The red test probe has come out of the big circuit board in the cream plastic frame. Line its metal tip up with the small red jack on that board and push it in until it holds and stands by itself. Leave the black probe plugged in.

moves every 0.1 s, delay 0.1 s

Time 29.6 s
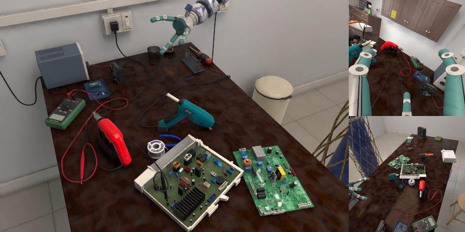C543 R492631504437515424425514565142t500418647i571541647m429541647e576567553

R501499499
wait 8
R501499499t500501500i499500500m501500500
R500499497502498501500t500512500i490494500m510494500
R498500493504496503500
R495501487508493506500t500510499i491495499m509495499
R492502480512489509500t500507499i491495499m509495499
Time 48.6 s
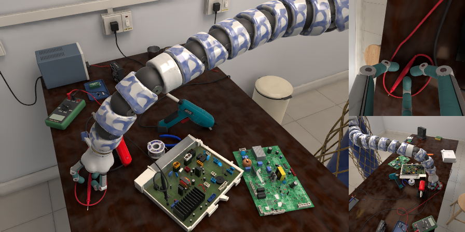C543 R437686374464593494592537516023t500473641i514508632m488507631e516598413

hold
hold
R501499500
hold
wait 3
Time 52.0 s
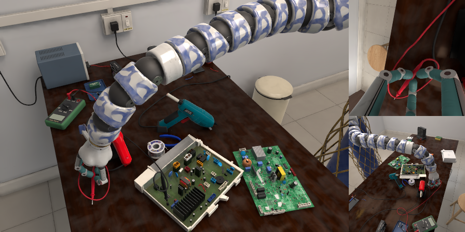C543 R436679374463593494591538516023t500505636i514523635m488523635e516592414

R501488500e500495500
R501481500e499486500
R501475500e499478499
R501467500e499471500
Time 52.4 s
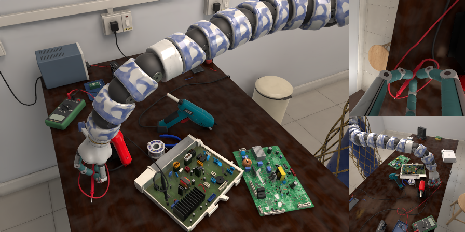C543 R436675374463593494591537516023t500505636i514523635m488523635e516590414

R501462499e499468500
R502471500e499476501
R502474500e499478500
R502473500e499477500
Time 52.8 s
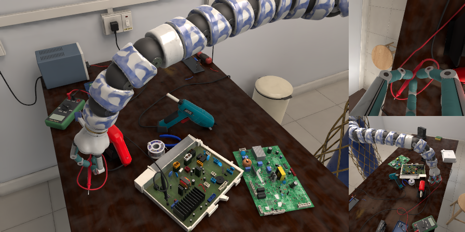C543 R436665374463593494591538516023t500505636i514523635m488523635e516580414

R501470499e498473499
R501467499e498470499
R501467499e498470499
R502467500e499471500
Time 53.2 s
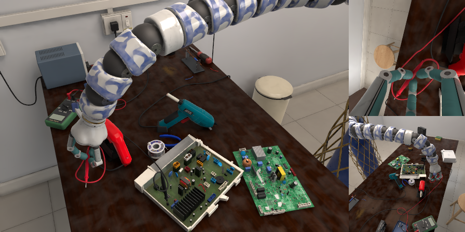C543 R436655374463593494591537516023t500505636i514523635m488523635e516569414

R502467500e499470500
R502467500e499471500
R501467500e499470499
R501467499e498470499
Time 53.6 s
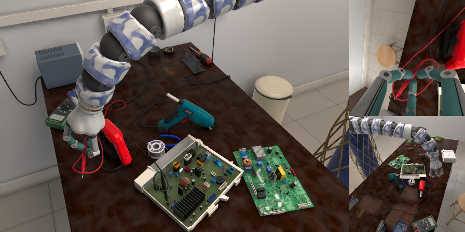C543 R436645374463593494591537516023t500505636i514523635m488523635e516560414

R501468499e498471499
R502467499e499471500
R502471500e499474500
R502472500e499475500
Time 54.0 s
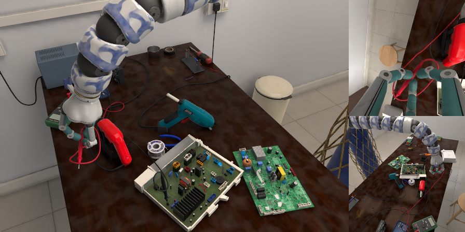C543 R436636374463593494591538516023t500505636i514523635m488523635e516552414

R501475500e498477499
R501478499e498479498
R501484499e498485498
Re499493498
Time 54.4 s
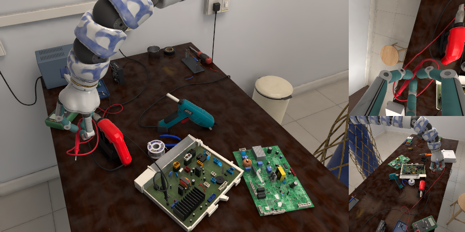C543 R436629374463593494591537516023t500505636i514523635m488523635e516544414

R502495500
Re499501501
hold
hold
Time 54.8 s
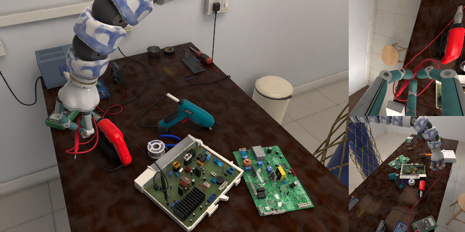C543 R436628374463593494591537516023t500505636i514523635m488523635e516542414

hold
hold
R502496499498504500500
R502494499496509499500
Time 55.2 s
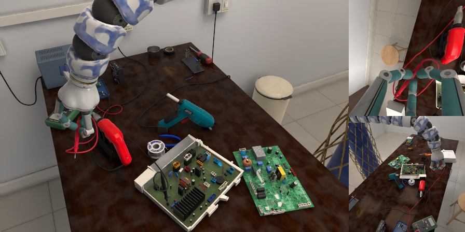C543 R436628374463593494591538516023t500505636i514523635m488523635e516542414

R504490499493518499500
R505487498490526498500
R507485498486534498500e507509503
R508484497484540498500e509518503
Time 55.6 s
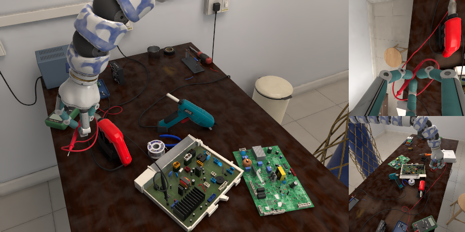C543 R437626374463593494593536495023t500505636i514523635m488523635e517542415

R510485497483543498500
R512488496483544497500
R511487497482544497500
R511487495482544497500
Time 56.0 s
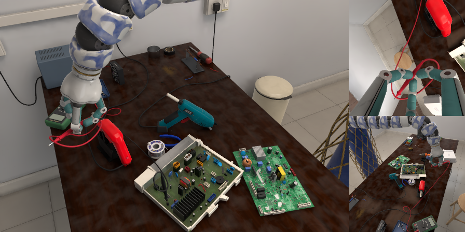C543 R440621373463593494580529448023t500505636i514523635m488523635e521548415

R513489496483544497500
R513490496483544497500
R514491497483544497500
R514491497483544497500
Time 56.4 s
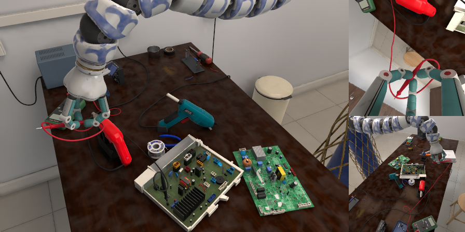C543 R443618372463593493547512413023t500505636i514523635m488523635e526558410

R513490496483544497500
R514490496483544497500
R517491495482544498500
R519487494480543500500
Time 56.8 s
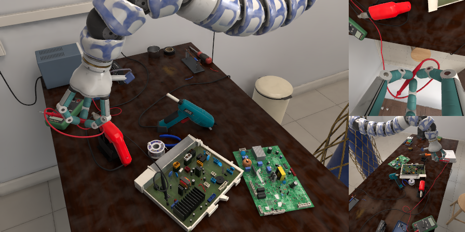C543 R447615371463593493501493400023t500505636i514523635m488523635e531565404

R526486491478542501500
R532485491475540503500
R537486490473536504500
R540486490472533505500
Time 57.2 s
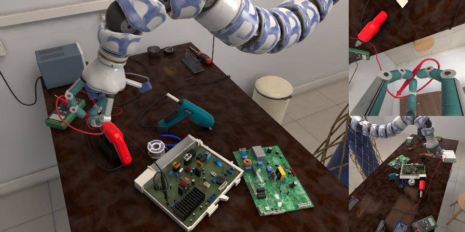C543 R456610368456589486455465418023t500505636i514523635m488523635e545574397

R543488490471530506500
R545490489470528506500
R546492489469526506500
R548496489467525504500e570533488
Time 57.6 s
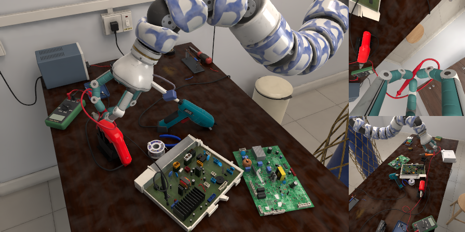C543 R468607365447581475438443446023t500505636i514523635m488523635e559581392

R549500490466524503500e570536493
R548504490464523502500e572534495
R545506491463522502500e573533499
R542509491462520501500e571530502
